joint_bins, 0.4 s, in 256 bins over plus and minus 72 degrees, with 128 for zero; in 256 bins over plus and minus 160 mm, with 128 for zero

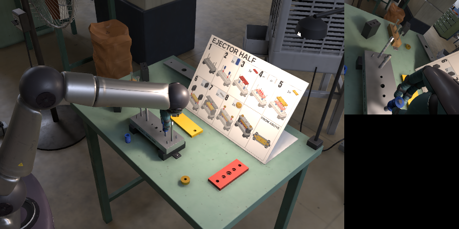R joints 11 29 5 82 40 63 -88, 585 59 109, -1 5 -100, 42 91 4, 11, tips 14 33 124, 23 61 125, 6 57 126, -10 43 56, -22 42 51. Torso joints 555. Base. Camera 153 -757 918, 37 67 -64, 87 -49 0

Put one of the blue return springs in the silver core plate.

128 130 129 130 129 125 125 0 128 128 127 128 127 128 128 128 128 128 128 128 128 128 128 128 128 128 128
